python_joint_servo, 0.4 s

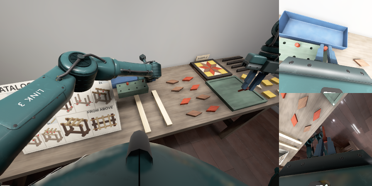R joints 108 66 -111 80 -74 100 33, 437 -438 1022, -24 9 -97, -34 -94 0, 13. L joints 85 -10 -119 50 54 -62 97, 655 -25 895, 68 19 -71, 26 -96 0, 14. Torso joints 422. Base. Head 0 48. Camera 108 0 1349, 67 0 -74, 0 -100 0
right.servo_j([1.888, 1.145, -1.938, 1.393, -1.286, 1.737, 0.580])
right.gripper.move(0.013)
left.servo_j([1.484, -0.168, -2.071, 0.880, 0.946, -1.074, 1.693])
left.gripper.move(0.014)
torso.move(0.422)
base.move(0.000, 0.000, 0.000)
head.move(-0.001, 0.837)

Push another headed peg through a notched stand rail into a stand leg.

right.servo_j([1.884, 1.145, -1.939, 1.395, -1.287, 1.732, 0.581])
right.gripper.move(0.000)
left.servo_j([1.610, -0.032, -1.973, 1.054, 1.017, -1.127, 1.804])
left.gripper.move(0.000)
torso.move(0.425)
head.move(-0.003, 0.835)
